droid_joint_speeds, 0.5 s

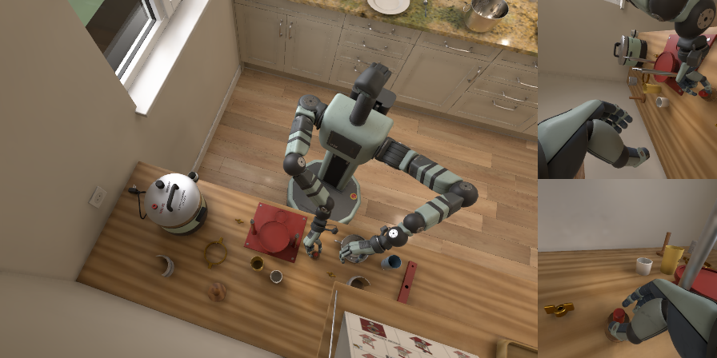R joints 100 -14 55 83 51 41 53, 549 137 38, 35 59 -73, 86 -51 0, 18, tips 13 18 104, 13 60 105, 5 37 62, -8 34 56. L joints 151 60 41 108 31 -17 -108, 547 250 285, 53 6 -85, -36 92 -16, 44, tips 13 -10 104, 18 -67 105, 3 -67 105, -10 -68 102. Torso joints 746. Base. Camera 863 92 1527, -32 -21 -93, -54 84 0

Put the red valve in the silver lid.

[0.00, 0.00, 0.00, 0.00, 0.00, 0.00, 0.00, 0.90, -0.002, 0.009, 0.000, 0.000, -0.014, 0.000, 0.000, 0.000, 0.000, 0.000, 0.000, 0.000, 0.00, 0.00, 0.00, 0.00, 0.00, 0.00, 0.00, 0.45, 0.000, 0.000, 0.000, 0.000, 0.000, 0.000, 0.000, 0.000, 0.000, 0.000, 0.000, 0.000, 0.000, 0.000, 0.000, 0.000]
